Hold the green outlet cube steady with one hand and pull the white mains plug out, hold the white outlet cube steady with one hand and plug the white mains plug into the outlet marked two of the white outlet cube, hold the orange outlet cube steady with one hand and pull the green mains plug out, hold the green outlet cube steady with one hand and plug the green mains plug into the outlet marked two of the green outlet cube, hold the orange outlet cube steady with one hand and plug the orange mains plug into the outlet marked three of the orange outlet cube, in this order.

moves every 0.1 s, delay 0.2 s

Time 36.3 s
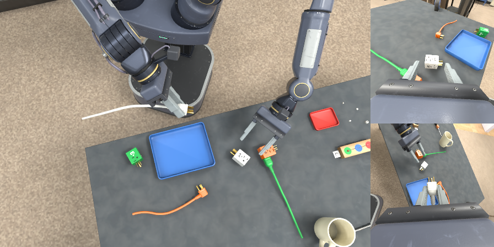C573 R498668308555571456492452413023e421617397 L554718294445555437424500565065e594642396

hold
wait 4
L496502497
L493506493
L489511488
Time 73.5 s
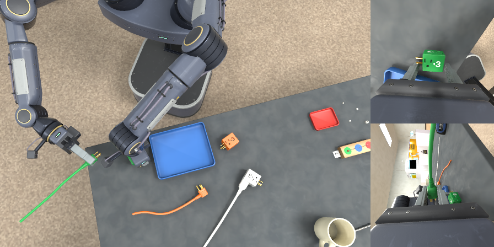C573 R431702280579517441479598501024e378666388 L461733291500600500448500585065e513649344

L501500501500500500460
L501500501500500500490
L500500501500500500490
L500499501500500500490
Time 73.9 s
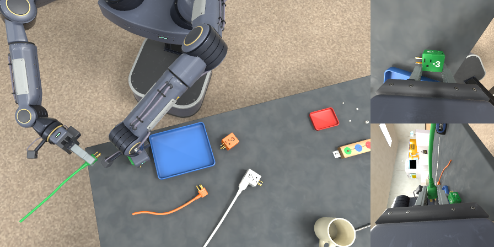C573 R431702280579517441479598501024e378666388 L461733291500600500448500585044e513649344

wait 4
L501492501
L500482501
L498467502500498502500
R501499501 L495457503500496504500
R505502501 L491459506500493507500
R509505501 L487471508501490510500
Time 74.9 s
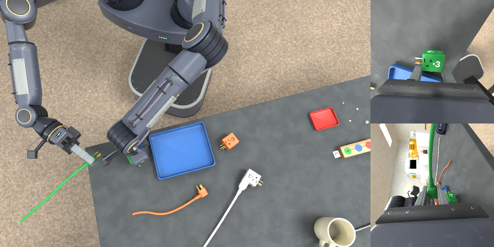C573 R431702280579517441479598501024e378666388 L460727291499600500447499585044e514646345

R515506502 L487482507502490511500
R518505504 L489488505502492509500
R515503504 L493492504501495506500
R508501504 L496495503500497504500
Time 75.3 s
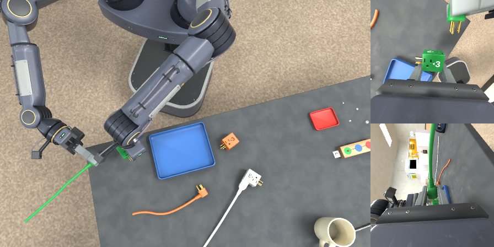C573 R435704280579517442480598502024e379667387 L456713294487599501438491578044e518639348

R504500503
R502499502
L500499501500500500500
hold
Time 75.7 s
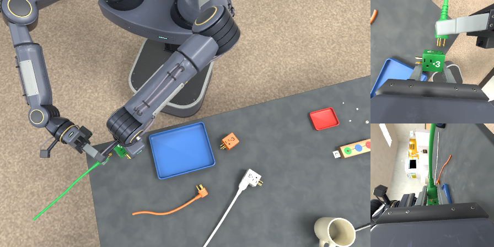C573 R439705281579517442480598501024e379667387 L454711295480598501434486574044e520638349

hold
R502499503
R505498505
R505498505
R504499505500499500500
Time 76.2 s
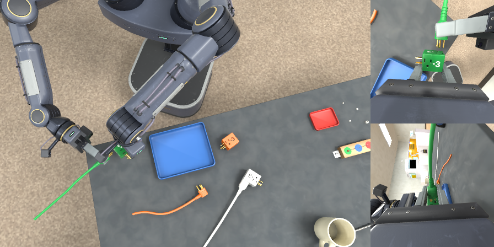C573 R440705281579518441479598501024e379667387 L453711295480598501434486574044e520638349

R503500505 L500499501
R504500505 L499499501
R505500505e501498500 L499499500
R506500506e500498501 L499499500
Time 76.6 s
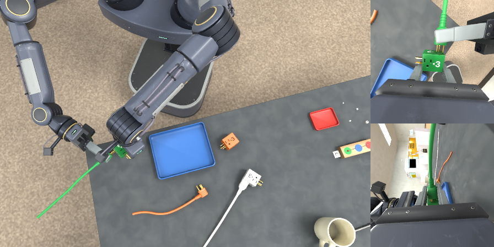C573 R442705283580518442479598501024e378666388 L453711295480598501434486574044e520638349

R507500507 L499499500
R507500507 L498498499499499501500
hold
hold
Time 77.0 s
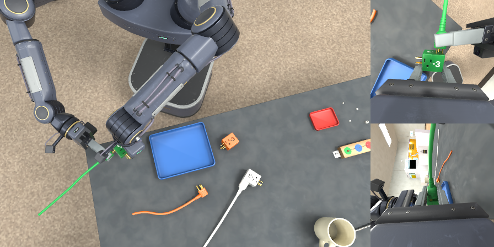C573 R442706284579518441479598501024e377665389 L453711295481598501435486574044e519638349

hold
R507500506 L497498498
R509500508500497500500 L496498497499499501500
R510500509 L495497496
R513500511 L494497494498498502500
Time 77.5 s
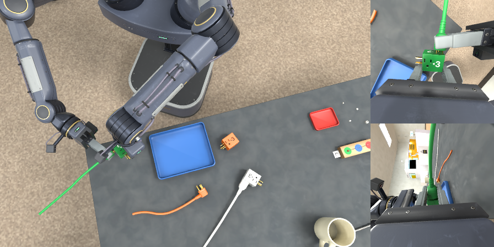C573 R443706284579518441479598501024e377665389 L453711295481598501434486574044e519639348

R515501513501496499500 L493497493
R518501515 L493496492
R519501514 L493496492
R517500513500494499500 L493496492
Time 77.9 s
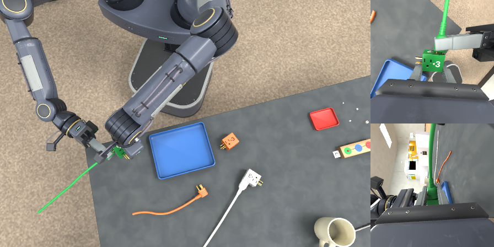C573 R443706285578518440479598502024e376665390 L453712294481598502435486575044e519639348

L493496492497496502500
L494496493
R515500510 L497496496498497502500
R511499507501495499500 L500497498498498501500
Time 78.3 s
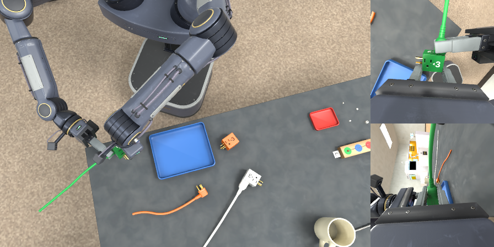C573 R443706285578518439479598501024e375665390 L452712294481598502435486575044e518639348

R507499504500497500500 L502498501499499500500
R503499501500498500500 L503499503499501500500e504502499
R501499500 L503499503
R499499499500500500500 L502500503
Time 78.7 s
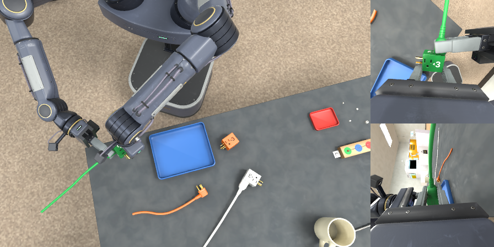C573 R444706286579517441479598501024e376665390 L453711295481598501434486574044e519638349

hold
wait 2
R499499500 L500499502
R500499501500500500522 L499499502500501500500
hold
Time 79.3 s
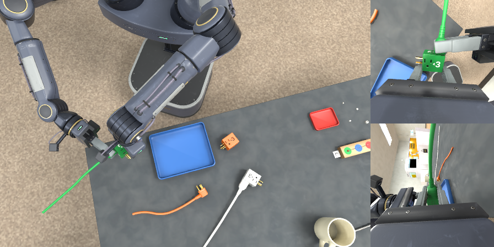C573 R445706286579517442479598501024e376666389 L454711295480598500434487574044e520639348

L500499501
L500499501
hold
hold
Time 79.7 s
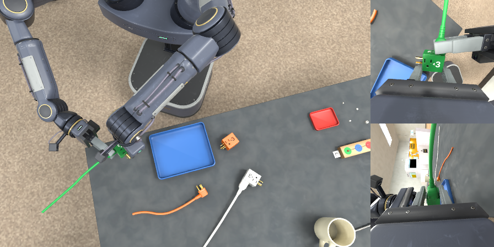C573 R445706286579517442479598501034e376665389 L453711295481598501434486574044e520639348

hold
R496498504 L501500500500497499500
R490497508 L501501499501494498500
R482495514 L502503497502490497500
R476494518 L502504495502486496500
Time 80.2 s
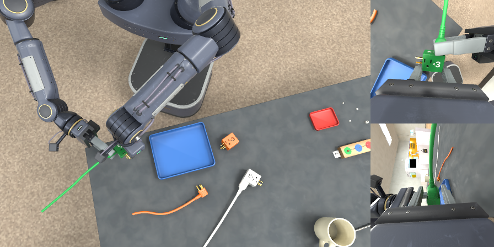C573 R444706286579517442479598501046e376665390 L453712295481598501433487573044e520639348

R476495516 L503505494502483495500
R479495511 L503505494502482494500
R486497505 L503506493501482494500
R491498502 L503506493500482494500
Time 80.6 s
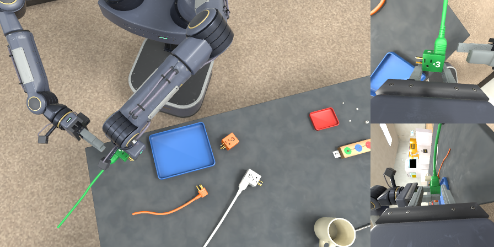C573 R435704292579517442479598501046e370662396 L454713292487599501420489559044e515640348

R495499501 L503508494500482495500
L503511495500483495500
L504523498501486496500
L503532502500491497500
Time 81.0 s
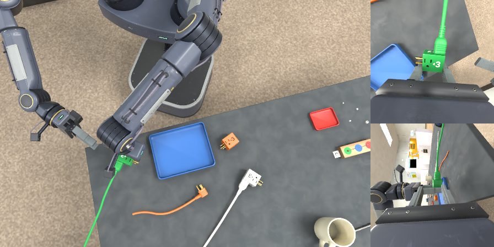C573 R431704293579517442479598501046e368662398 L455717289495600500407495536044e509643348

L502531503
L501523503499499500500
L501516502
L501510502
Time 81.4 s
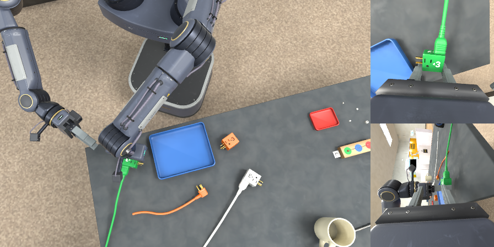C573 R431703293579517442479598501046e368662398 L456728289500600500402500522044e506648346

L501505501500500500500
L500502501500500500521
hold
R501500500
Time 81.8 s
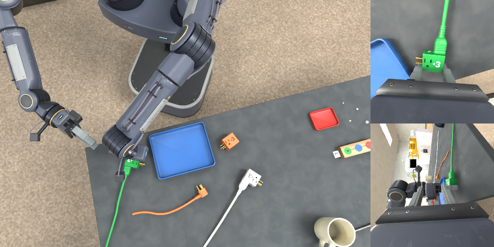C573 R431703293579517442479598501046e368661398 L456733289500600500402500522044e506649345

hold
L501499501
hold
hold
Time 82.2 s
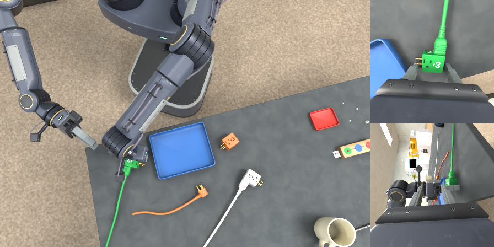C573 R431704293579517442479598501046e368662397 L456734289500600500402500522065e506650345

R500499501
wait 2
R502498501500500500492 L501491501
R504497501499500501500 L501481501e503497500
R508495502498499503500 L502466500e503490503
R511493502498499504500 L506456498499502500460e504484505
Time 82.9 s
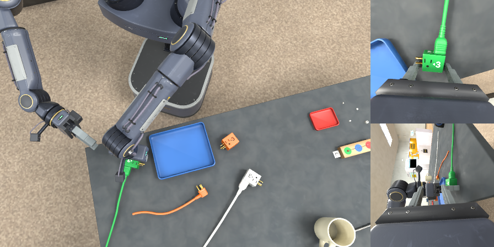C573 R431704293579517442479598501046e368662397 L456733289500600500402500522065e506649346

R514490502497499505500 L517459492497507500500
R517489502496499506500 L530472486495513501500
R521488502496499507500 L538486481494516501500
R522487502495499507500 L539494480493517500500
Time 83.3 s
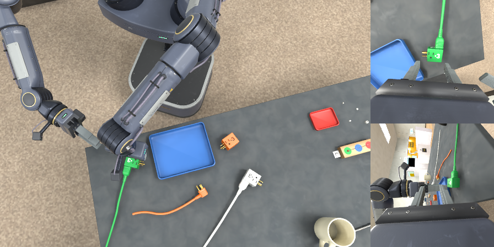C573 R435701293579519442475597497038e369659397 L459717288499600498403500526055e510642348

R522486502495498508500 L540498480492517500500
R521486502495498508500 L540498480492517500500
R520487502496498507500 L540499481492517499500
R519488502496498506500 L541499480492518498500
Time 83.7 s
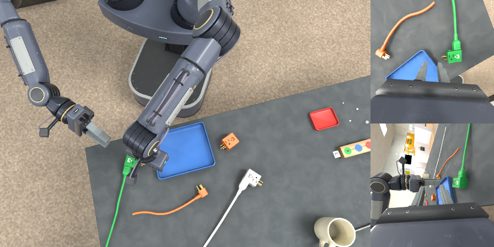C573 R444696294578524442464593491038e373653396 L475714279497599488413503548025e522638348

R517489502496498506500 L541498479492518498500
R515490502496499506500 L540498479492517498500
R513492502497499505500 L538499481492516497500e524508500
R510493502498499503500 L536501482492515497500
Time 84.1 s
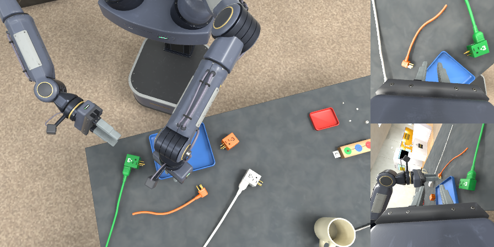C573 R451692294577527443457589485038e377647395 L490714271495598480426510566025e533638349

R508494502498499502500 L530506483493513497500
R506495502499499502500 L522511487495510498500
R505496502499499502500 L513512492497506499500
L505509497
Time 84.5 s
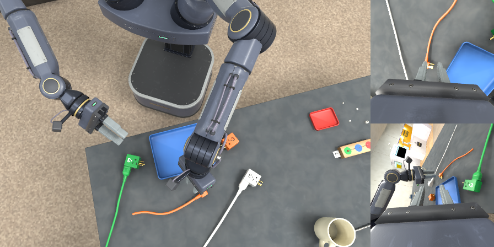C573 R456689294576530443452585481038e380644394 L506714262493595470443520580025e542641350

R500498501 L500505499
hold
R500499501
hold
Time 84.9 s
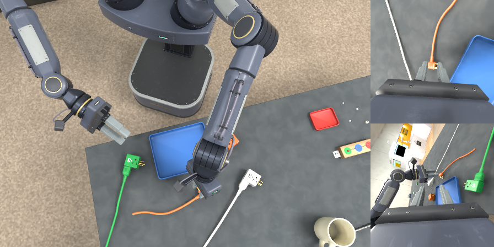C573 R458688294576531443450584479038e381643394 L510719259491594468449524583025e544644349

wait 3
R498499502 L499499502
hold
hold
R500499501
hold
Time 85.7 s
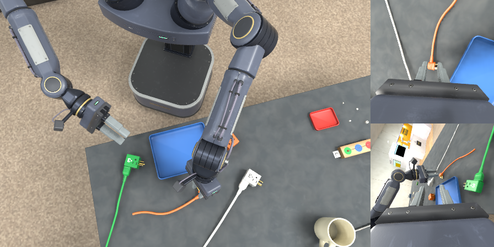C573 R457688294576531443450584479038e381643394 L510719259491594468449524583025e544644349

L499500501
L499504499500500499500
L498510496
L498517493
L498521492
L498521493
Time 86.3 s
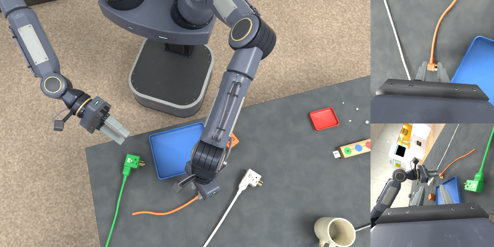C573 R457688294576531443450584479038e381643394 L509721258492594468449524583025e542646348

L498516495
L499510497
L500506499
hold
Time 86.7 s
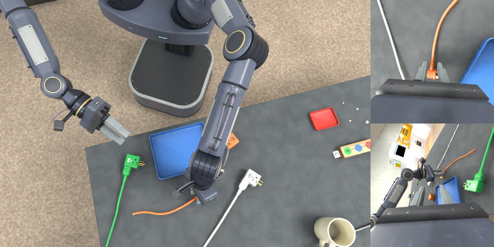C573 R457688294576531443450584479038e381643394 L509730254492594468449524583025e540653344

L500500501
hold
L499499501500501500475
hold
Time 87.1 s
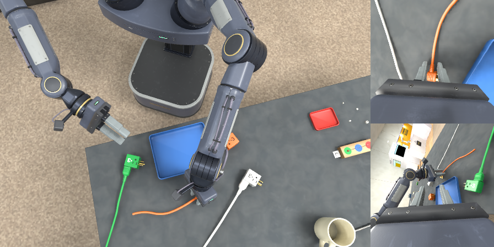C573 R457688294576531443450584479038e381643394 L509732254492594468449524583025e539654344

hold
hold
hold
hold
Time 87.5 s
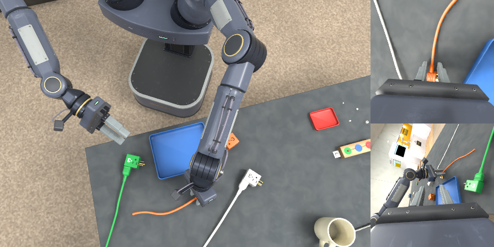C573 R457688294576531443450584479038e381643394 L509732254492594468450524583018e539654344

hold
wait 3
L500490501
L500479502500499500500
L498464503500496501500
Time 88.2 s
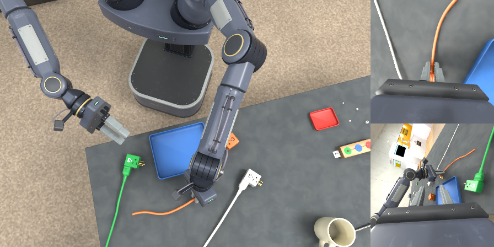C573 R457688294576531443450584479038e381643394 L509732254492594468450524583010e539654344

L496457505501493503500
L494465507503488505500
L493481509504484507500
L491491509504482507500
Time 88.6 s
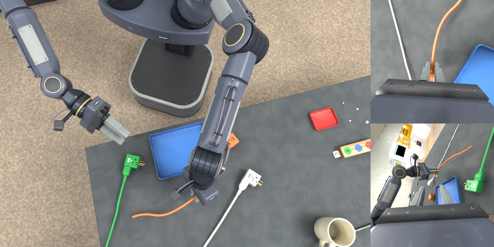C573 R457688294576531443450584479038e381643394 L508717255492594468443522579010e539648346

L491493510504482507500e498498500
L491494510505483507500
L492494510505482507500
L492493510505482507500
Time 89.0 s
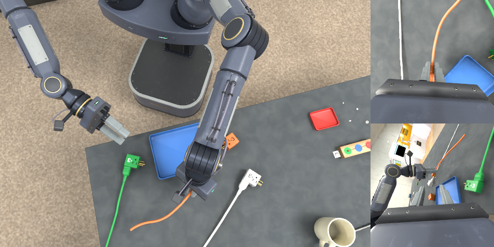C573 R457688294576531443450584479038e381643394 L504714258490595472423511563010e538644347

L491494510505482507500
L491494510505482506500
L491494510505482506500
L492494510505482506500
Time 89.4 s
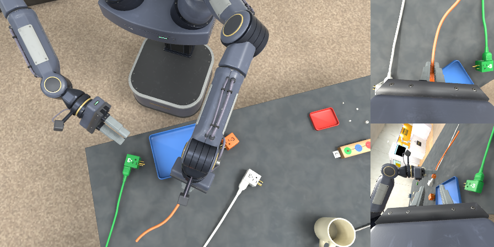C573 R457688294576531443450584479038e381643394 L501711262487596476409498541010e537642348

L492494510505482506500
L492494510505482505500
L491494510505482505500
L491493510506482505500
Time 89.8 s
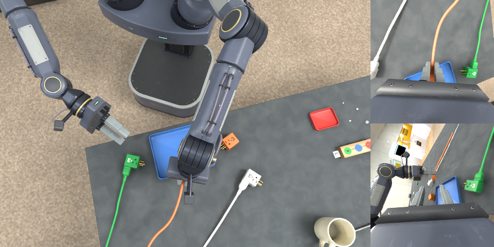C573 R457688294576531443450584479038e381643394 L498710265485597479402489519010e536640349

L492493510506481505500
L492494509506482505500
L491494510506482505500
L491494510506481504500
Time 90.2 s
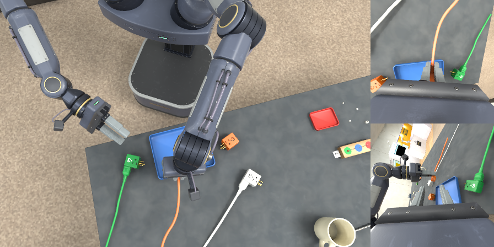C573 R457688294576531443450584479038e381643394 L494707269483597483403481487010e535637350

L492494510506482504500
L492493510506482504500
L492493509506482504500e498499500
L491494510506482504500e498499500
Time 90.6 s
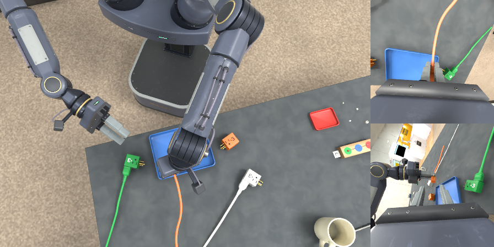C573 R457688294576531443450584479038e381643394 L491705272481597487410478463010e533635351

L492495510507482503500e497500500
L492494510507482503500e495498500
L491493509507482503500e494498501
L491493510507482503500
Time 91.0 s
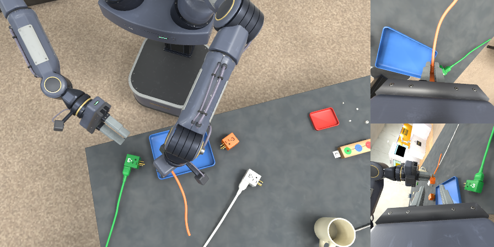C573 R457688294576531443450584479038e381643394 L487703276479597492426479436010e532633352

L492494510507482503500
L492494510507481503500
L492493510507481502500
L491493510507482502500
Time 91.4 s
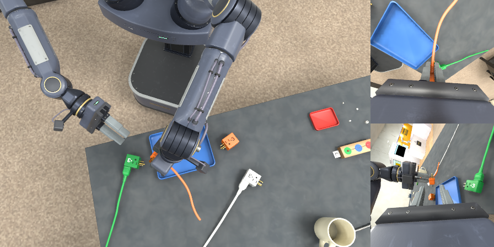C573 R457688294576531443450584479038e381643394 L484701280477597496447483417010e531632353

R501499501 L491494510507483502500
R505500501 L492494509507482502500
R511502501 L493494509507483501500
R516503498 L494495508506485501500
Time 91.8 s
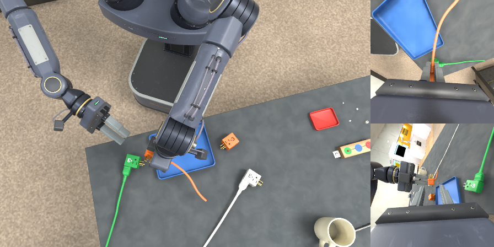C573 R458688294576531443450584479038e381643394 L480699283475597499468491406010e529629354

R518504494 L494496507505488501500
R513504494 L496497505504492501500
R507503496 L498497504502495500500
R502501498 L499498503501498500500
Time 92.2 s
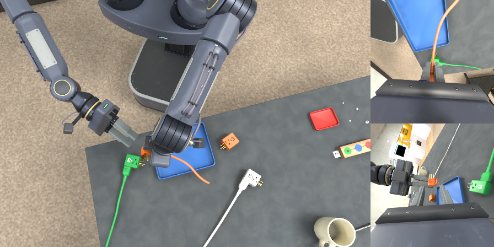C573 R464689292576531444450584479038e384644391 L477697287473596502492500400010e527628355

R501500500
L500499501
hold
hold
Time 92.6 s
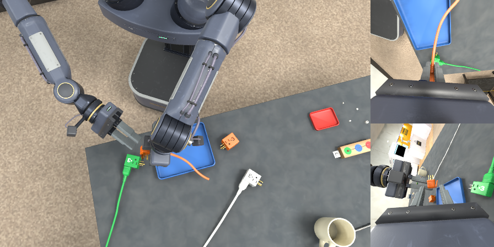C573 R465690291576531443450584479038e386645390 L477696287473596503495502400010e527628355

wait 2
R505499499499501500500
R510500496
R514502493499501500500
R513503492
R509503494
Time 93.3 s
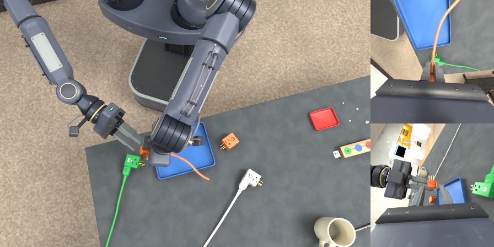C573 R467690290576531443450584479038e387646389 L477696287473596503494502400010e527628355

R506501497
R502501499
hold
hold
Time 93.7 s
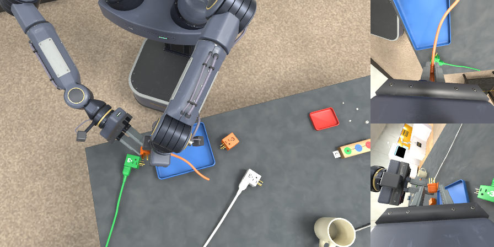C573 R471692287575531442450584479038e390648386 L477696287473596503494502400010e527628355

R500499502500500500462
hold
hold
hold
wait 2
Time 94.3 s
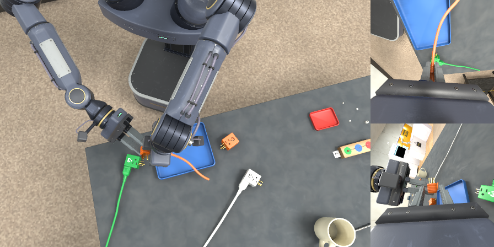C573 R472692287575531442450584479036e391648386 L477696287473596503494502400010e527628355

hold
hold
hold
hold
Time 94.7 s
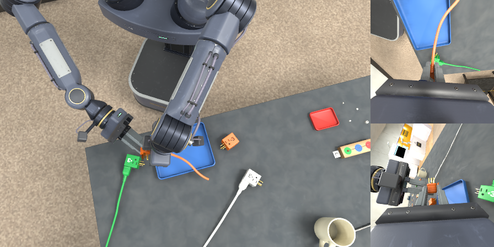C573 R472692287575531442450584479023e391648386 L477696287473596503494502400010e527628355

hold
hold
L500499501500500500524
hold
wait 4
